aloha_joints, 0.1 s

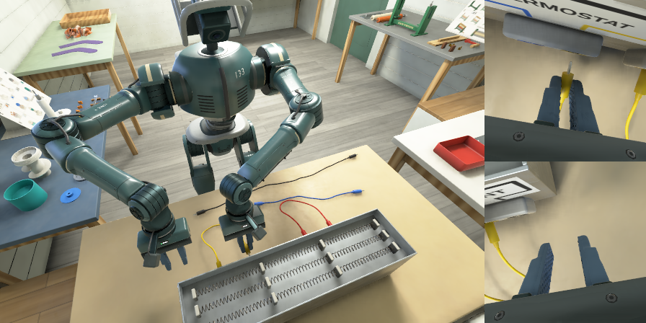R joints 103 49 -108 93 -92 71 -136, 546 -266 99, 24 0 -97, 1 -100 0, 30. L joints 95 -6 -107 61 -92 72 -111, 554 -79 62, 26 1 -96, 1 -100 0, 12. Torso joints 388. Base. Camera 814 -159 696, -66 20 -73, 33 94 -3
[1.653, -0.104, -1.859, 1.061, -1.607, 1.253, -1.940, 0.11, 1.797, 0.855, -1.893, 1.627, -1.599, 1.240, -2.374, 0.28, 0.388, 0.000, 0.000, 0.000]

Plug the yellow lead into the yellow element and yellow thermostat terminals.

[1.653, -0.105, -1.858, 1.055, -1.607, 1.254, -1.944, 0.00, 1.797, 0.854, -1.894, 1.626, -1.600, 1.240, -2.373, 0.28, 0.388, 0.000, 0.000, 0.000]
